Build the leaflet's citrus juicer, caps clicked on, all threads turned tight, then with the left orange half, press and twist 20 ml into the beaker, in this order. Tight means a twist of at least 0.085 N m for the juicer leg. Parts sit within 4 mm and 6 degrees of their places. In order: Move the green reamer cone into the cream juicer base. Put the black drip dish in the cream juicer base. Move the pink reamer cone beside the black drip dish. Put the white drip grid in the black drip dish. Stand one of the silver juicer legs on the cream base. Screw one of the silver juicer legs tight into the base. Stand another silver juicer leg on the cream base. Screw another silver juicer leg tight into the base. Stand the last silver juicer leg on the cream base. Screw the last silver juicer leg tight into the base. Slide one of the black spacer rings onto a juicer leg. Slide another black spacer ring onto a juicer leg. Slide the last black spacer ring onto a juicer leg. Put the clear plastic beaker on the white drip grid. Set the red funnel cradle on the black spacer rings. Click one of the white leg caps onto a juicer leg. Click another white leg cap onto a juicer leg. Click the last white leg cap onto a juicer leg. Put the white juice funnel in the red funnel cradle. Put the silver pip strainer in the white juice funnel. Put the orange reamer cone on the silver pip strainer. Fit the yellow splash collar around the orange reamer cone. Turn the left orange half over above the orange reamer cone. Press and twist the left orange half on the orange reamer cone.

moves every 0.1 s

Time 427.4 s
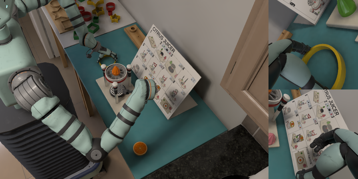C553 R511738414500600501536500593053t513506605i518572606m504572606e460730348 L454797520500600500401500485081t513518600i518404601m504406604e397695548

Lt500498499i499506501m500502499
L498500500t500493501i499508502m500503500
Lt500491502i500505501m500503500
L498497500t500494502i500505501
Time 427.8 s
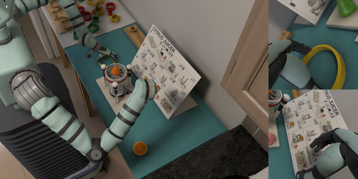C553 R511738414500600501536500593053t513506605i518572606m504572606e460730348 L454797520501600500401501485081t513516600i518406602m504408603e396695548

L498492500i500505501
L499482500t499495502i500505501m500504501
L500470498i500505501e504473500
L501458494
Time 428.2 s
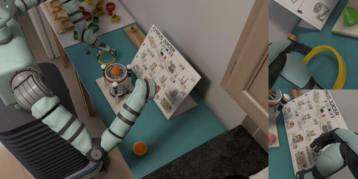C553 R511738415500600500536500593053t513506605i518572606m504572606e460730348 L454787519500600500401500485081t513516600i518406602m503408603e397688548

L502451490500501500500
L504450483500502501500e506457492
Re500499502 L507452476500502501500i499504500e511457486
L509455471500503500500e513460481
